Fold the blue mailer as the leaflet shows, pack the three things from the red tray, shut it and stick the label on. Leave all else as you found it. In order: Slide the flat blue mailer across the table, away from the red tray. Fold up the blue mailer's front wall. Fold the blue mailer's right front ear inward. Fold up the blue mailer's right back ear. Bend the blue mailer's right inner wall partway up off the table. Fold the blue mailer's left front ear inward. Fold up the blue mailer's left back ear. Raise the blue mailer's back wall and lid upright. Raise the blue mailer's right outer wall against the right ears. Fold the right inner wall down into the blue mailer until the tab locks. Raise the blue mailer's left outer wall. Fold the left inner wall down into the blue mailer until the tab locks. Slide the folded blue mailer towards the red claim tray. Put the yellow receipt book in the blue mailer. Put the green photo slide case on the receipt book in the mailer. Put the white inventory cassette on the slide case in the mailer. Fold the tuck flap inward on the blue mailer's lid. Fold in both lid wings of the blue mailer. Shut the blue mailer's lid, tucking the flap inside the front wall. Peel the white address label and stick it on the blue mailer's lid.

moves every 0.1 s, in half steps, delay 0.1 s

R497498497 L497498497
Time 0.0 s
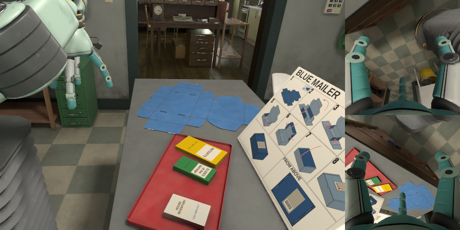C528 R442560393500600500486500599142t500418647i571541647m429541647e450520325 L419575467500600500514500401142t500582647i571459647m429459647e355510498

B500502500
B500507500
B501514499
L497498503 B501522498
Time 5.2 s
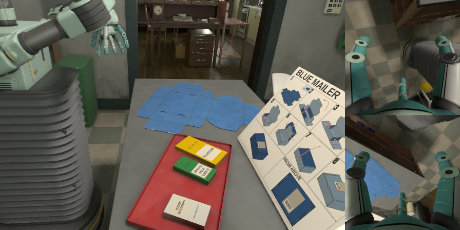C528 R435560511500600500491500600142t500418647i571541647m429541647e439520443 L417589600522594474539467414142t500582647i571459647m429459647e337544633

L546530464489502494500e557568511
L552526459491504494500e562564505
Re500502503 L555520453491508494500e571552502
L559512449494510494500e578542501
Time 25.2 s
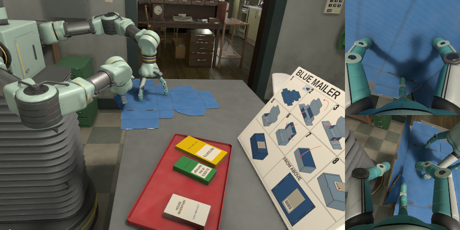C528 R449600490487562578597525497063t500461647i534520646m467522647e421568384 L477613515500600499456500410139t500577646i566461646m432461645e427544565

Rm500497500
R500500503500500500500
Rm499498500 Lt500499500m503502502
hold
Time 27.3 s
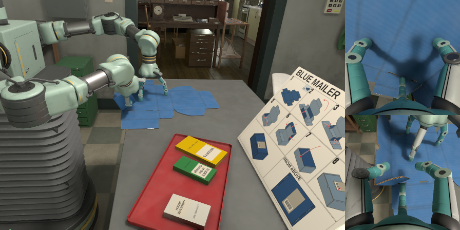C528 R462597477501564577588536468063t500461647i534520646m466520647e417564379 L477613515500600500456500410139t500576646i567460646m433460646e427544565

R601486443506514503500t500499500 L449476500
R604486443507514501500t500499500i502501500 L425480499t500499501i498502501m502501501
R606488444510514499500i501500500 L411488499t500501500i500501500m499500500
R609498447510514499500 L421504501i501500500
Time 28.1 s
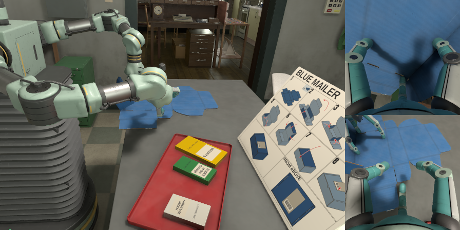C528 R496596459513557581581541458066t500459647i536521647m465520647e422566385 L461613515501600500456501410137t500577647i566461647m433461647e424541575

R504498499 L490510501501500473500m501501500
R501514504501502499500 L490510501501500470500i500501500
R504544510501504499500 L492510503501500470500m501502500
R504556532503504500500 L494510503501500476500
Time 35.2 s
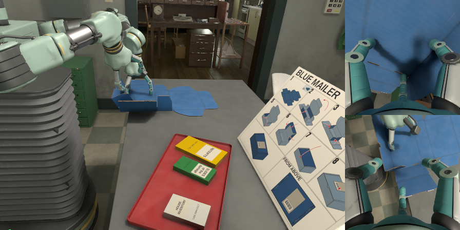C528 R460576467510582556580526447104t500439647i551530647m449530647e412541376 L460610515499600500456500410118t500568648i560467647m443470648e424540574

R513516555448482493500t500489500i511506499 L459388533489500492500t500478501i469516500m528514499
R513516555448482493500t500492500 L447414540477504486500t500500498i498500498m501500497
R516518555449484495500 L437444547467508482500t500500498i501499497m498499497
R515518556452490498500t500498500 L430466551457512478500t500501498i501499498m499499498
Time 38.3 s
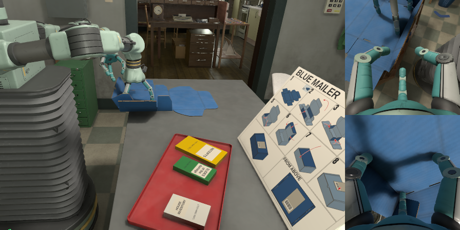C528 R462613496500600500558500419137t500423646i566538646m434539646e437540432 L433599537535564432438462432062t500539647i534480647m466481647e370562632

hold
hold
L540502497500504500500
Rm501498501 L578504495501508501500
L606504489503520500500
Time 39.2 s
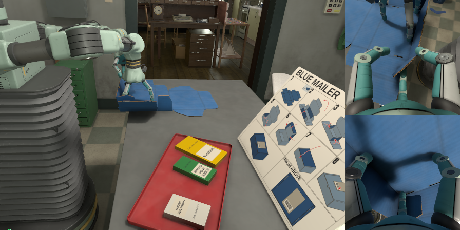C528 R462613496501600500558500419137t500423646i566538647m434538646e437540432 L450600534525565429428463441062t500539647i534480647m465482646e385563625

Rm501497501 L519498432496544484500m502497500
L497498429493542484500
Ri501500500m501497502 L477502432489540483500
L457504438486538483500
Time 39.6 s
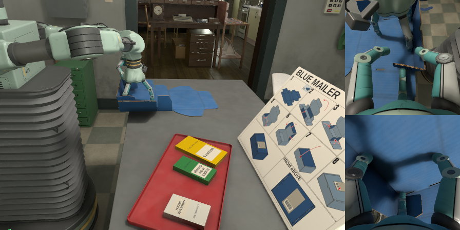C528 R462613496500600500558500419137t500423647i566538647m434538646e437540432 L454599524511563423414468461063t500539647i534480647m466479646e396566617

Rt500504501 L446506447483536483500m502500501
L456504462486526489500m501501501
hold
Rm501497501 L486502486i501504500m501503500
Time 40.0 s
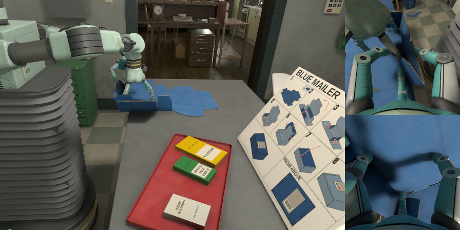C528 R462613496500600500558500419137t500423647i566538647m434538647e437540432 L447600516502555417405474481064t500539647i533476646m467478647e398571615

Li500506500
Rt500504500i501499499 L493502490501504501500i501508500m500503499
Li501509501
Li501510501
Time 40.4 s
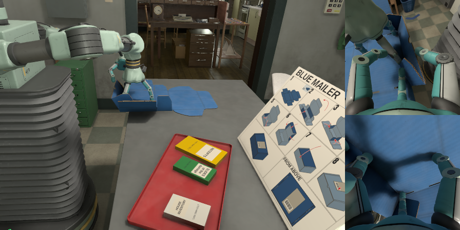C528 R462613496500600500559500419137t500423647i565538647m434538647e437540431 L446599515501554416405475483064t500539647i532472646m467479647e397572615

L507500499506496506500i502511501m499502500e508486494
Ri501499501m502497501 L528494514513484510500i502513501
L544488532517472517500i502513501m498501500
L547484552519464521500i503512500m499499500
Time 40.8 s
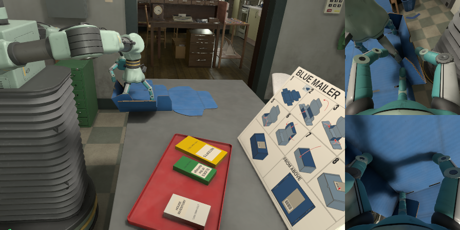C528 R462613496500600500559500419137t500423646i566538646m434538646e437539432 L447599516502555417406473480062t500539647i533478646m467482646e398570615

Rt500505502 L546482568516460524500i501500500
L546482576510462521500i500495500
R497530494500502494500 L559484580504468516500t500501500i500493500m499499500
R496524493503502483500m502497502 L578484580499476510500
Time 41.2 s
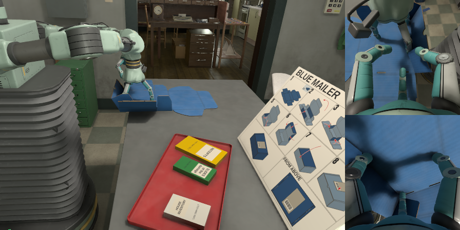C528 R462613496500600500559500419137t500423646i566538646m434538646e437539432 L455597525511563423416465459062t500539647i535484647m466481646e396564617

R494518492503502472500t500505502 L598486583494482506500t500502500i501497500m499499500
R494512489504502465500 L608486584492484500500t500501500m499499500
R494512489504502467500m502496502 L614492584490484499500
L614500581490484496500
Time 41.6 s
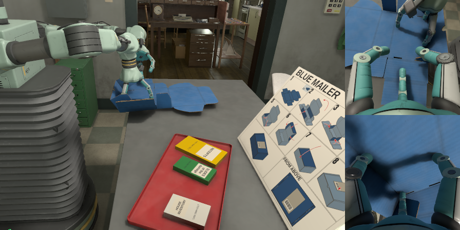C528 R461612496511599501558494419137t500423647i566538647m434538647e436537429 L469595539518562424423461450065t500541647i535480647m465480646e397563617

R500514492 L605522567489482494500
Rt500506501 L587556546489484494500
Rm502497501 L561566504490486496500
L538546453
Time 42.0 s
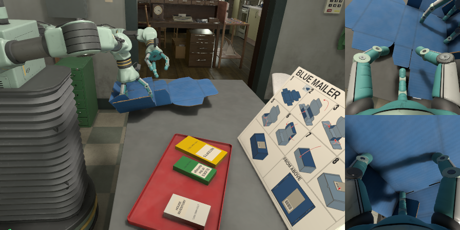C528 R461612495520598501557489419137t500423647i566537647m434538647e436536428 L487597551526557422427459446066t500541647i535479647m465480646e403567611

R503518491501500504500 L521504414499496499500e528504469
R506524491500502514500t500506502i501501500 L512462397503498500500
R507530493499502527500 L509446394509500503500
R508536491499502533500 L511454390513500504500
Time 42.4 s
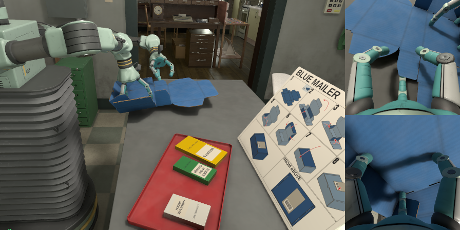C528 R461612495517598501557491419137t500423646i566537647m434538647e436536428 L492602541529554421428458445066t500541647i535479647m464479647e407569606

R507538493499500530500t500507502 L512486385514500506500
L515524385516500507500m502503500
Rm502497501 L511540407514500506500
R499534493 L507534442m503503500
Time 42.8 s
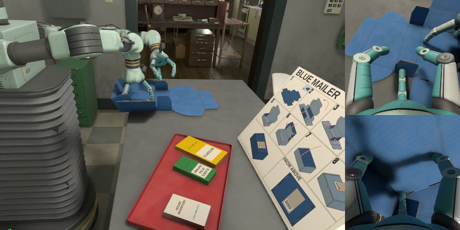C528 R462613495501600500558500418137t500424647i566538647m434538646e436539431 L494598524527561426429460442067t500541647i535479647m463478647e414564598

R499534493500500500500
hold
hold
Lm499500500
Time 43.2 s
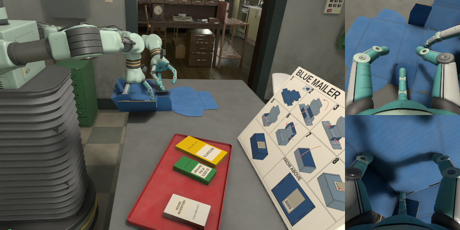C528 R462613495500600500558500418137t500424647i566538647m434538646e436539431 L495602517526564428430462440065t500541647i535479647m466481647e417564593

Ri501500500
hold
Rm503497502 Lm498500500
L501502499m498499500
hold
Rm504496502
Ri501499500 Lm498499500
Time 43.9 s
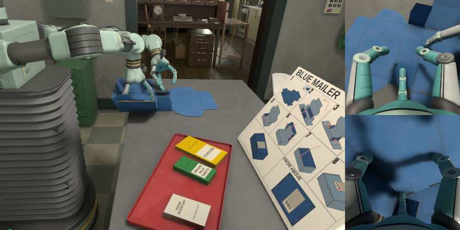C528 R462613495500600500558500418137t500424647i566539647m433538646e436539431 L495602517526564428430462440065t500541647i535479647m465481646e417564593

hold
Lm498498501
L499496501503500500500t500496500i496502500m503501501
Rt500506502m504496503 L496480518513502504500t500495500i496503500m504502500
L493464538524506510500t500495500i496503500m505502500
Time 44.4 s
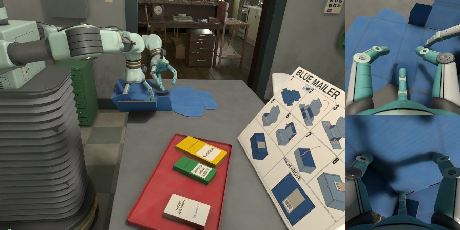C528 R462613495500600500558500418137t500424647i566538646m434538646e436539431 L495602517526564428430462440065t500540647i535480647m465480647e417564593

L490466544535512515500i497502499m503502499
Rm505496502 L486482537541518518500t500491498i489506497m511506497
L483498528544522518500t500486496i482510494m518510494
L483506526544524518500t500487496i484509494m516510494
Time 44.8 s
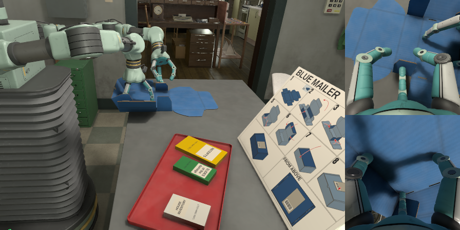C528 R462613495500600500558500418137t500424647i566539646m434538647e436539432 L493598524518576438429467438051t500534646i529483646m471483646e419555590

Ri501498500 L482508527544524518500t500505502i506496503m493496503
Rt500506501 L482508527543522519500
L482508524543522519500t500510503
L483506523540522517500i506497501m495497501
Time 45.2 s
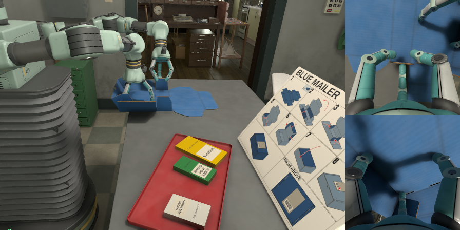C528 R462613495500600500558500418137t500424647i566538646m434538647e436539432 L490600529503590457424474441041t500530646i524486646m476486646e423547581

Ri500498501 L487504516530516513500
hold
Rt500506502
Rm505496502 Lt500496500i496502500m504502500
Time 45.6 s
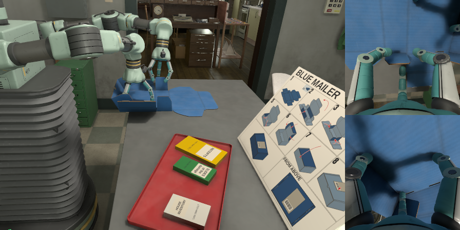C528 R462613495500600500558500418137t500424646i566538646m434538647e436539432 L487601533493596474420479444052t500534647i529483647m471483647e425542571

Lt500495500i496503500
Lt500495500i496503500m505503500
Lt500495500i496503500m505503500
Lt500495500i495502500m505503500
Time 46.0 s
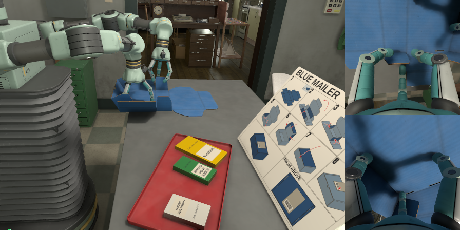C528 R462613495500600500558500418137t500424646i566538646m434538647e436539432 L487601533492596475420479444043t500529647i526485647m474485647e425542571

Ri500499501 Lt500495500i495502500m505503500
Lt500495500i495502500m505503500
Lt500495500i496503500m505503500
Lt500495500i496503500m505503500
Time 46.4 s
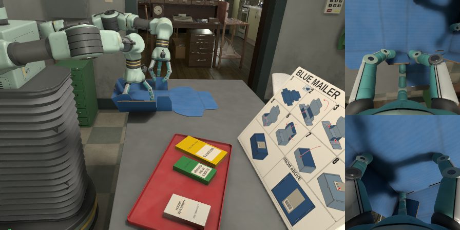C528 R462613495500600500558500418137t500424646i566538647m434538646e436539432 L487601533492596475420479444031t500523647i521488647m480488647e425542571

Rm506496502 Lt500495500i495503500m505503500
Lt500495500i495503500m505503500
Lt500495500i495503500m505503500
Lt500495500i495503500m505503500
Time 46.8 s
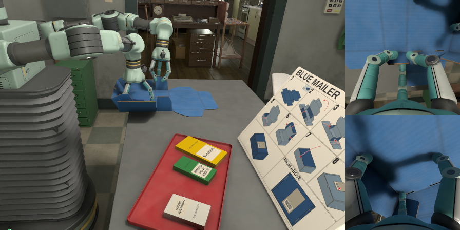C528 R462613495500600500558500418137t500424646i566538647m434538646e436539431 L487601533492596475420479444019t500517647i516491647m486492647e425542571

Rt500507502 Lt500495500i495503500m505503500
Lt500495500i495503500m505503500
Lt500495500i495503500
Rm506496503 Lt500494500i494503500m501501499
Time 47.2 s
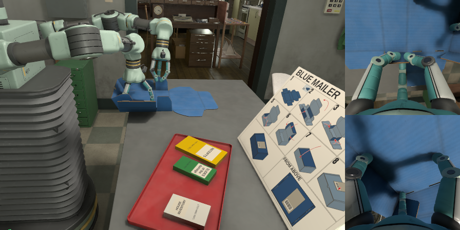C528 R462613495500600500558500418137t500424646i566538647m434538646e436539431 L487601533492596475420479444008t500512647i511494647m490494648e425542571

Lt500493499i493504499
Ri499499500 Lt500494496i492504495m509506495
Lt500487491i483510487m521512487
Lt500480485i474515477m530517477
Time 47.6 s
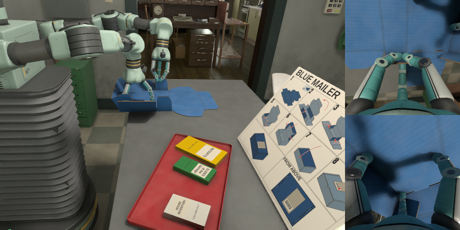C528 R462613495500600500558500418137t500424646i566538647m434538647e436539432 L487601533492596475420479444003t500508648i507496648m490494648e425542571

Rt500507503 Lt500478485i473515476m531518475
hold
hold
Ri499498501m507496503 Li474514478
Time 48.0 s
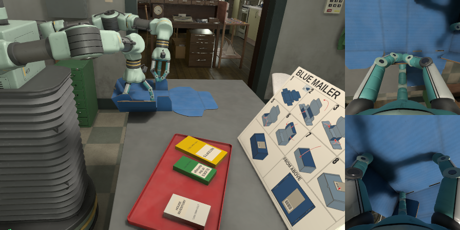C528 R462613495500600500558500418137t500424647i566538646m434538647e436539431 L487601533492596475420479444000t500507645i506498646m492495647e425542571

Rt500506501
hold
Rm507496502
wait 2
L493496499501500490500
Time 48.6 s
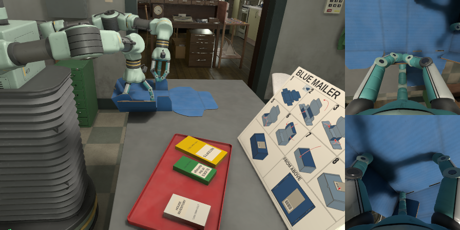C528 R462613495500600500558500418137t500424647i566538646m434538646e436539431 L487601533492597475420479444000t500507645i506498646m492495647e425542571

L486496497503500477500
Ri499498502 L477494497503500469500
Rm508495503 L475494495503500466500
L473494493501500465500
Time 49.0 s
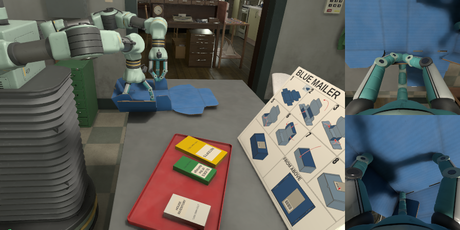C528 R462613495500600500557500418137t500424647i566538647m434538646e436539431 L485601533504597477418489444000t500507645i506497646m492495647e422541579

L473496493501500465500
Rt500506501 L472498495501502465500
L472500495503502466500
L469504495503500469500
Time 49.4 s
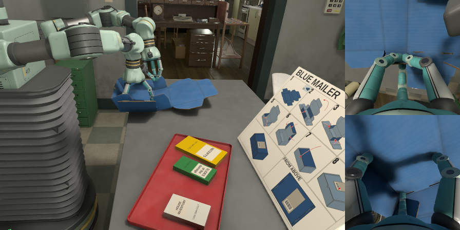C528 R462613495501600500558500418137t500424647i566538647m434538646e436539431 L482601533523595478418507444000t500506645i505497646m492495647e416539590

L466508492503500472500
Ri498498500 L460518492503498480500
Rt500506502 L453526490503498489500
L452538492504496496500e493502510
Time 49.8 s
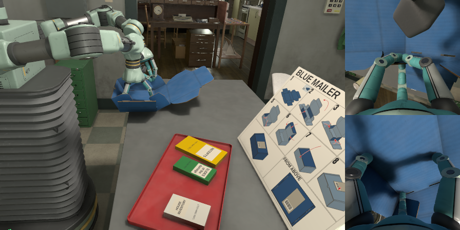C528 R462613495501600500558500419137t500424646i566538647m434538646e436539431 L478601532538590480420521443000t500506645i506497646m492494647e412539598

L452550492506494503500e500508503
L459560493507494507500
L465564493507496510500m527520477
L476556496
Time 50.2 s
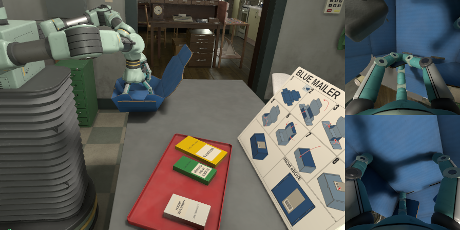C528 R462613495500600500558500419137t500424646i566538646m434538646e437539432 L471606531541590483423524441000t500507645i506498645m494493645e411539599

L486544497
Rm508494503
L499524499501500507500
L499520499
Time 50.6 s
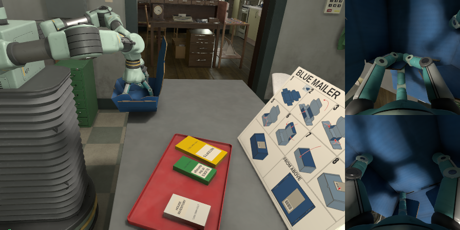C528 R462613495500600500558500419137t500424646i567538646m434538646e437539432 L468610531540590485423524441000t500507646i506499645m495493645e411540599

hold
Ri497498501
R499510493i497498501 L499520499503500508500
R496466496t500507502i497498502 L499520499507498510500
R493420496 L499522499511496511500
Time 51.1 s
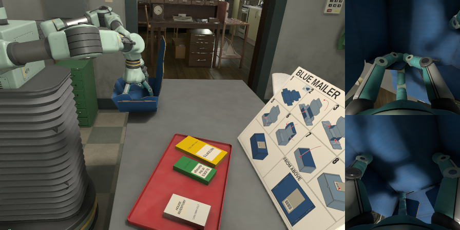C528 R462613495500600500558500419137t500424646i567538646m434538647e437539432 L468610531540590485423524441000t500507646i506499645m495493645e411540599

R491378497t500505502 L499520499513496513500m525519480
R486366492504506499500t500496500i501501500m496502499 L496514499514496511500m524520480
R481384479507516501500t500494499i502502499m494504498 L494512500514494511500m523520480
R480414463511528503500t500504498i495498499m502500498 L496514501514494511500
